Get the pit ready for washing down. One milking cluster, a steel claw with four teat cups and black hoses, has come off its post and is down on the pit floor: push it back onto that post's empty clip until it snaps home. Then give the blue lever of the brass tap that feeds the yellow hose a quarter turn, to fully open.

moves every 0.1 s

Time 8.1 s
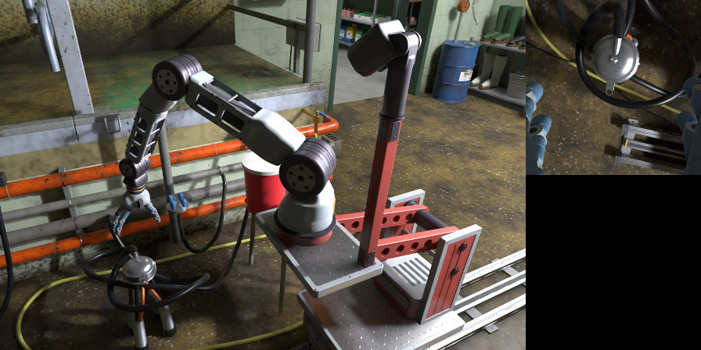C529 R383711533484599506580509559126t518426647i518574647m482574647r482426647e443568507

R490552509497508494500
R490552509497508493500
R490551508496508493500
R491548508497508494500
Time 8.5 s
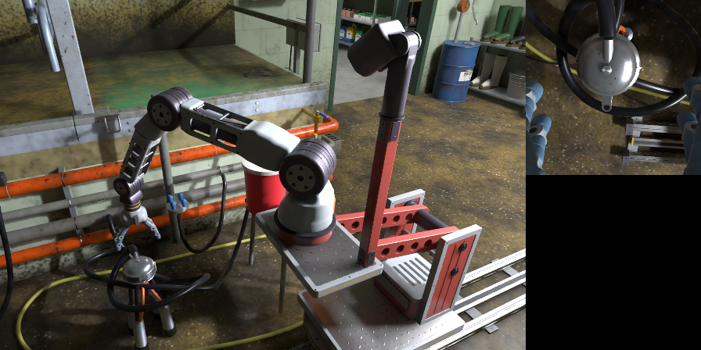C529 R379730536494600503587504549126t518426647i518574647m482574647r482426647e435593512

R493538506498506495500
R495527504498504496500
R497513502
R500505500500501500500
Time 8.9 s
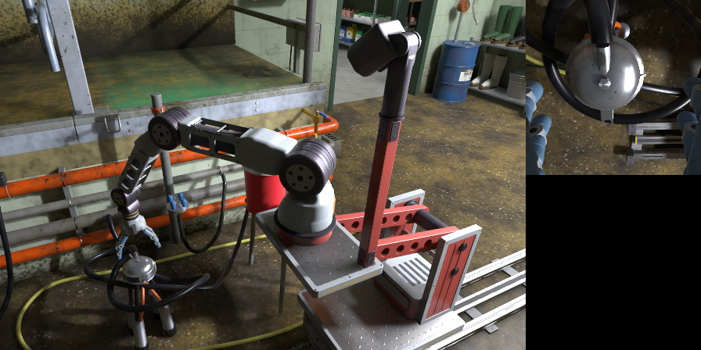C529 R377742538500600500590500543126t518426647i518574647m482574647r482426647e433608513

R500499500
hold
hold
hold
R498509499
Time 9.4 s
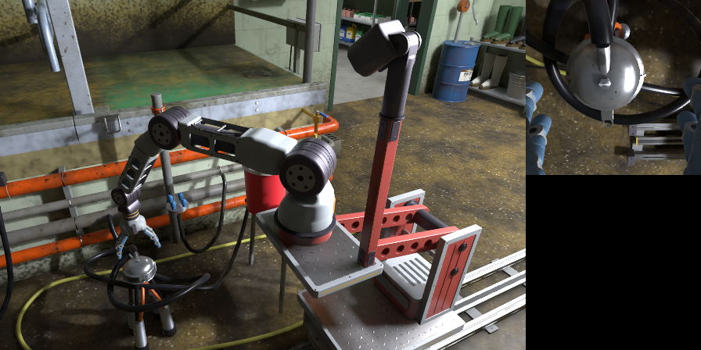C529 R377742538500600500590500543126t518426647i518574647m482574647r482426647e433608513

R496519498
R495531496
R494535496
R496535496
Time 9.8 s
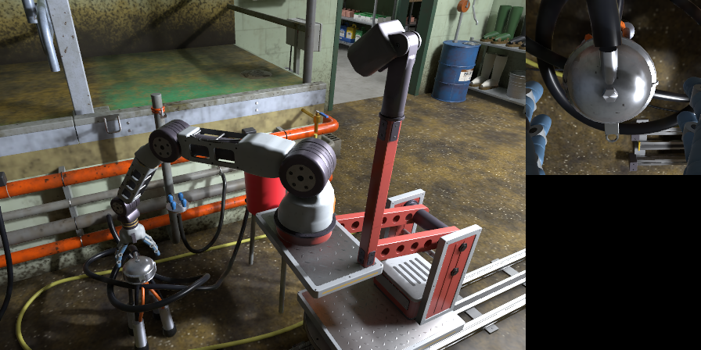C529 R375752537500600500590500543126t518426647i518574647m482574647r482426647e432620512

R497530498
R499527499
R500526500
R500523500
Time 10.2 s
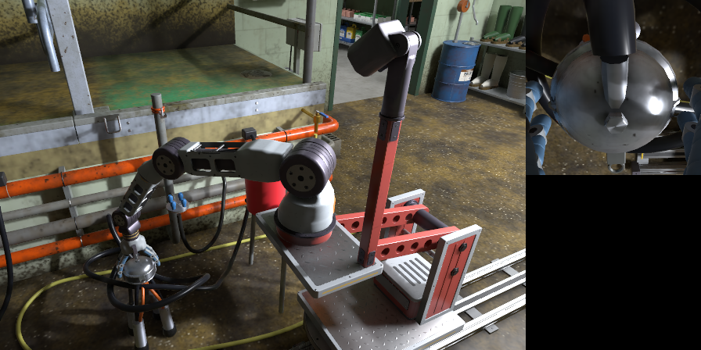C529 R374766536500600500590500543126t518426647i518574647m482574647r482426647e433634511

R500520500
R499511500
hold
R500500500
hold
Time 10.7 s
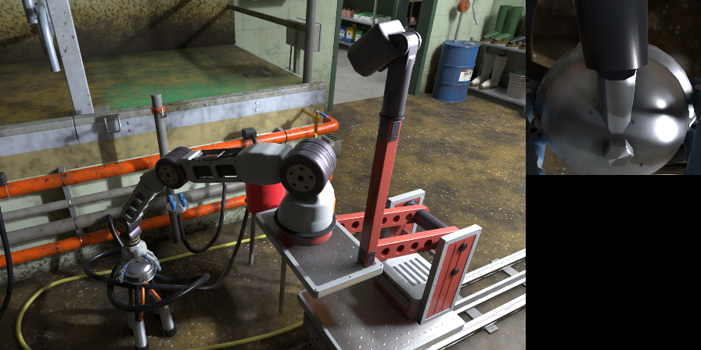C529 R374771536500600500590500543126t518426647i518574647m482574647r482426647e434640511

Rt500502500i500498500m500498500r500501500
Rt500505500i500495500m500495500r500505500
Ri500495500
Rt500504500i500495500m500495500r500504500
Rt500503500i500495500m500495500r500504500
Rt500503500i500501500m500495500r500504500
Rt500503500i500501500m500501500r500504500
Rt500503500i500502500r500504500
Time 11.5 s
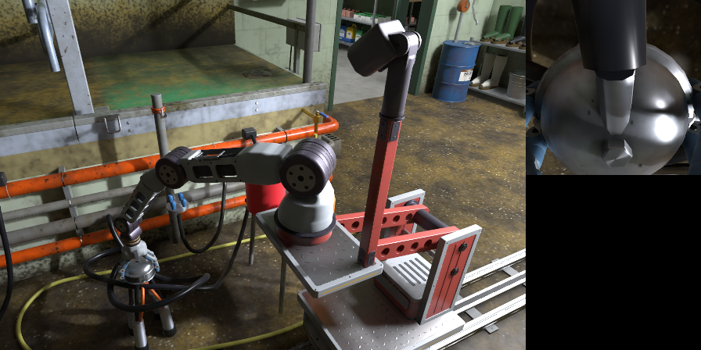C529 R374771536500600500590500543118t518434647i518568646m482565647r482435647e434640511

Rt500503500r500504500
Rt500503500r500504500
Rr500504499
Rt500502500r500504500
Rt500497500r500504500
Rt500503501i500490502m500490502r500509501
Rt500519502i500467504m500467504r500531500
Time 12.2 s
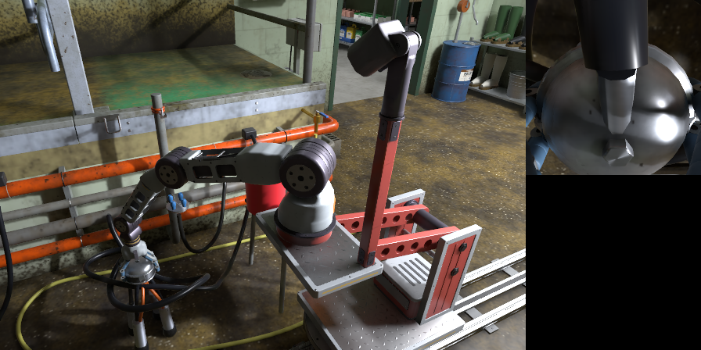C529 R374771536500600500590500543116t518437647i518568647m482568647r482442647e434640511

Rt500536500i500445500m500446499r500551493
R500498500t500539498i500442496m500442495r500558488
R500489500m500447496r500558487
R499477501i500448496r500558487
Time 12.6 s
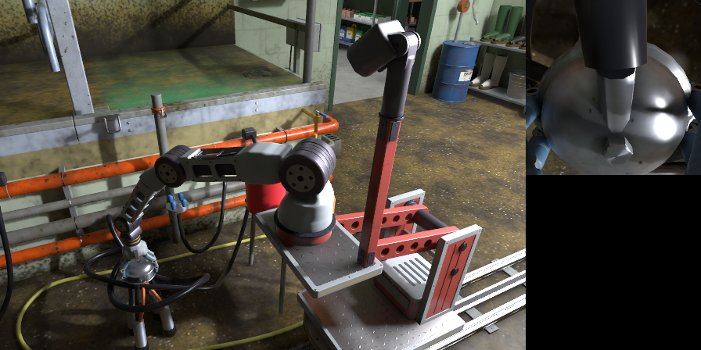C529 R375771536500600500590500543101t519442647i518559647m482558647r482445647e433639511

R498461502501498500500i500446496m500447495r500556488
R496447504501496500500
R499434506501490500500
R501434508501483499500
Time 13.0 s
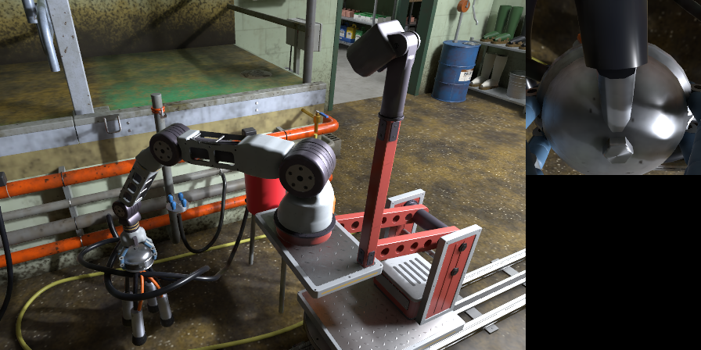C529 R375752538499600499585502552102t519441647i518559647m482558647r482445647e432621513

R503438510501477499500
R505447511501473499500
R506447512501471499500
R505447512502471499500
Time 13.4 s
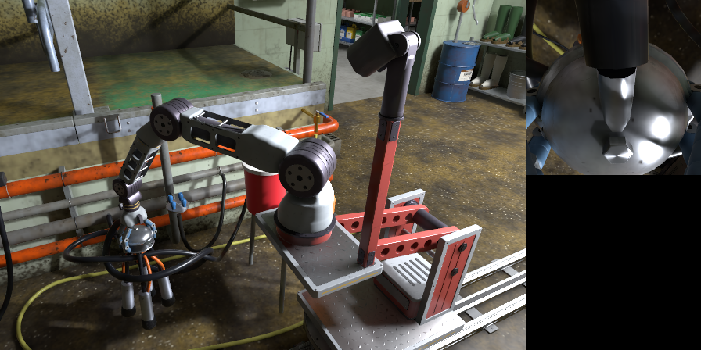C529 R378733542499600498560502580102t519441647i518559647m482558647r482445647e434602515

R505447512502471499500
R505447512502470499500
R505447513502470499500
R504447513503469500500
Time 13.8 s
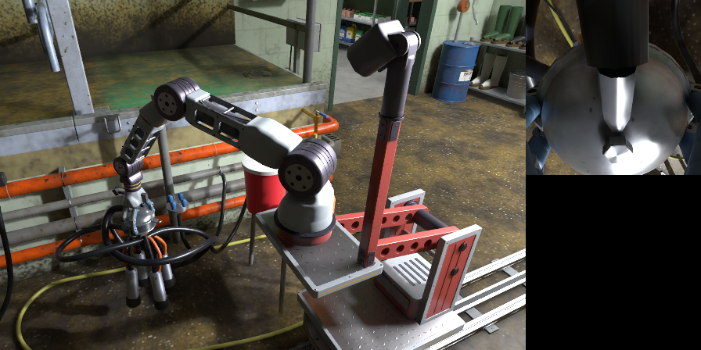C529 R381715547500600498523502597102t519441647i518559647m482557647r482445647e439587517

R504447513503469500500
R504447513502469500500
R504447514502469500500
R504447513502469501500
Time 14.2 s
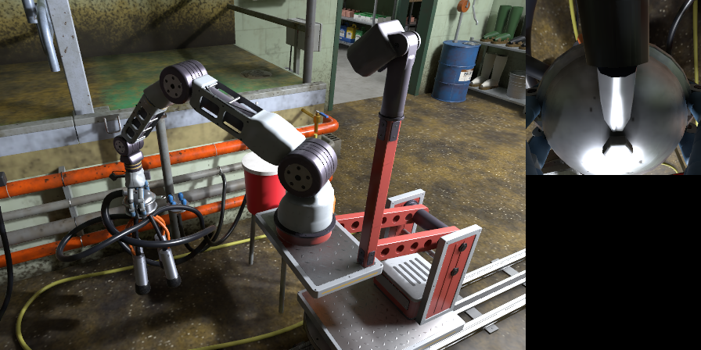C529 R384697551501600498483502598102t520441647i518559647m482557647r482445647e445574517

R504447513503468502500
R504447513503468502500
R504446514502468502500
R504446514502468502500
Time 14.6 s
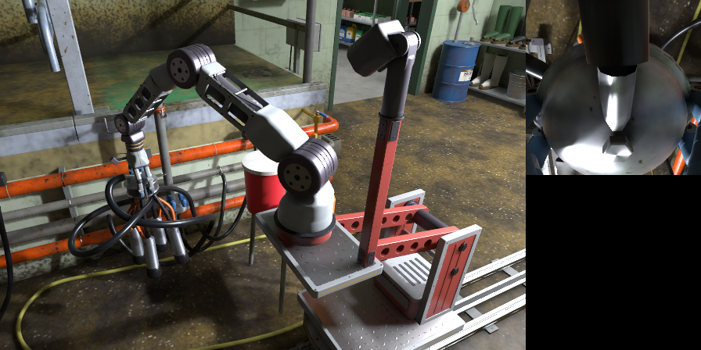C529 R387679556502600498445503583101t520441647i518559647m482557647r482445647e451563517

R504447513502468502500
R503447513502467503500
R503446515502467503500
R503447516502467504500
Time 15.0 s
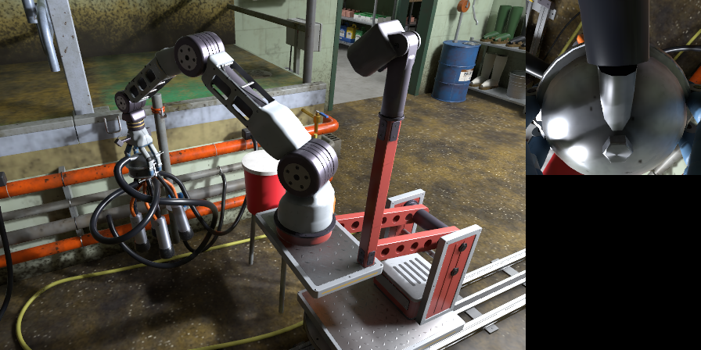C529 R390662561503600499416503555101t520441647i518559647m482557647r482445647e457555517

R504450519501466504500
R504452523501466504500
R506454529501466504500
R507457534501467504500
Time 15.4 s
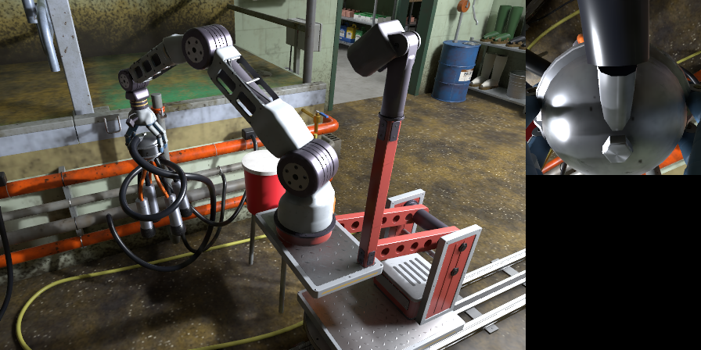C529 R394646571503600500401503514101t520441647i518559647m482557647r482445647e462551518

R509463542500468504500
R510468548500469504500
R511473552500470504500
R510476551500473504500
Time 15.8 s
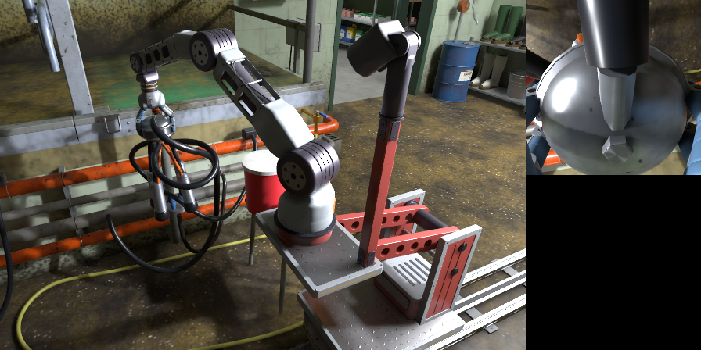C529 R399638588503600500402503479101t520441647i518559647m482557647r482445647e465554527

R508480541500478503500
R505482529500484503500
R501485515
R499487506499496504500
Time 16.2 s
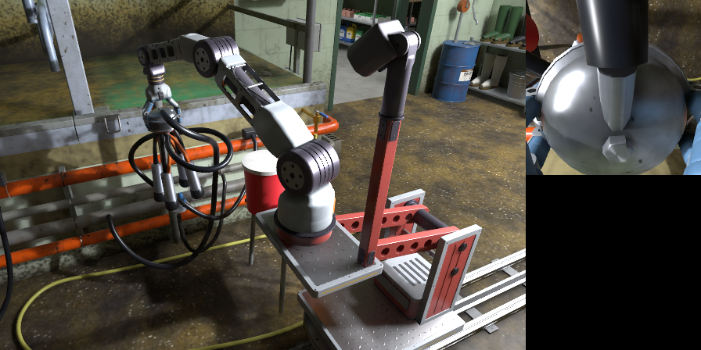C529 R402635601503600501409503459101t520441647i518559647m482557647r482445647e466561534

R498489501
R498489500499498503500
hold
R498488500
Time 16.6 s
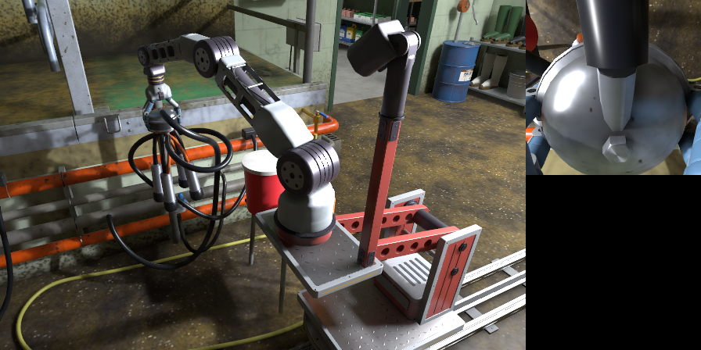C529 R402636601503600501409503459101t520441647i518559647m482557647r482445647e466561534

hold
hold
hold
hold
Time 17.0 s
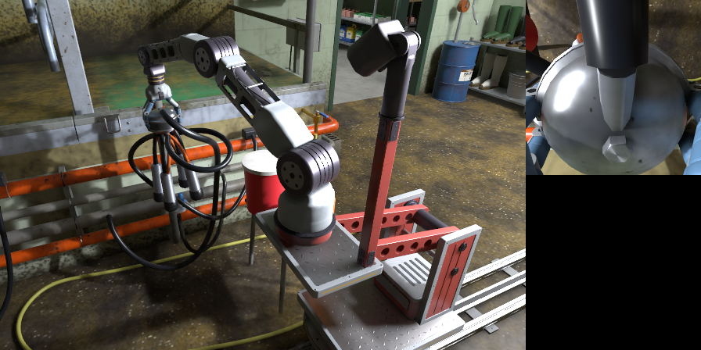C529 R402636601502600501409503459101t520441647i518559647m482557647r482445647e466561534

hold
R499487507499498504500
R500486514498497505500
R501485518497497506500
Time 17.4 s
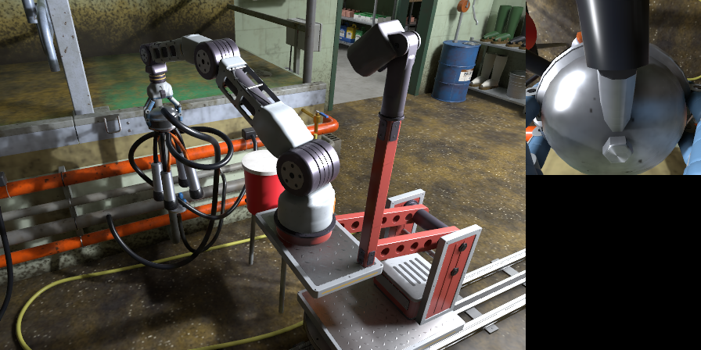C529 R402635605501600499409500458101t520441647i518559647m482557647r482445647e466563536

R500486518497497506500
R500488515
R499491512498498505500
R499493508
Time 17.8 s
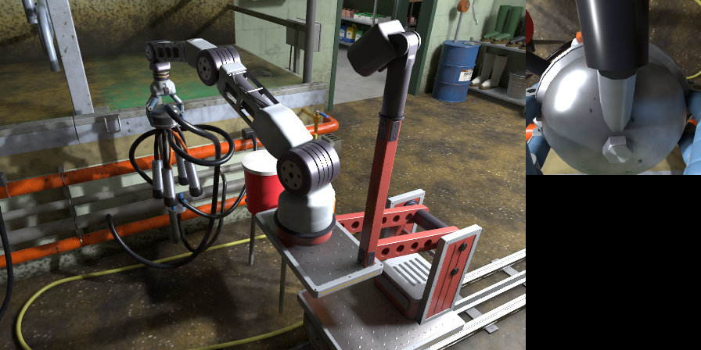C529 R403635610498600497410497457101t520441647i518558647m482557647r482445647e466569541

R499496505499498504500
R498497502
R498499501
R498499501
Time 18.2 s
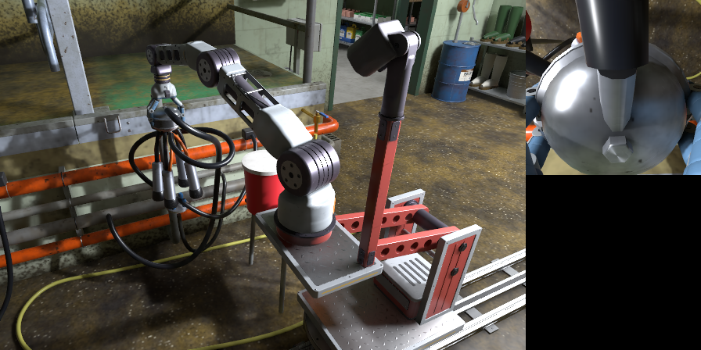C529 R403638611498600497410497457101t520441647i518559647m482557647r482445647e466570542

R499499501
R499496501
hold
R498490500
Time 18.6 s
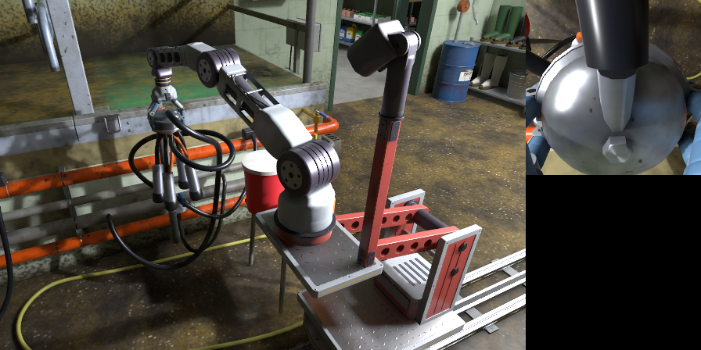C529 R403640611498600497410497457101t520441647i518559647m482557647r482445647e466571542

R498490500
hold
R498492501
R498495501499499504500
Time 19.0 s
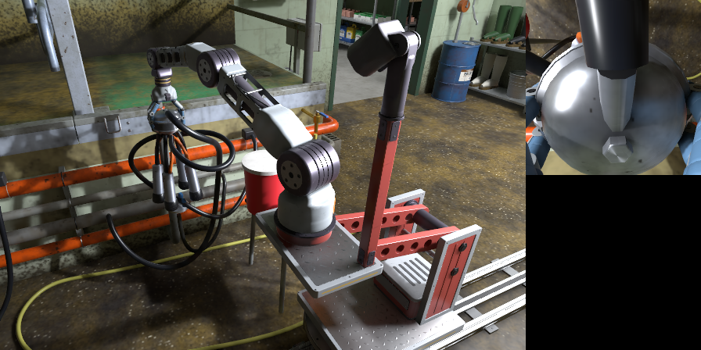C529 R403641611498600497410497457101t520441647i518559647m482557647r482445647e466571542

R498497500
R498498500
R498499500
R499499501
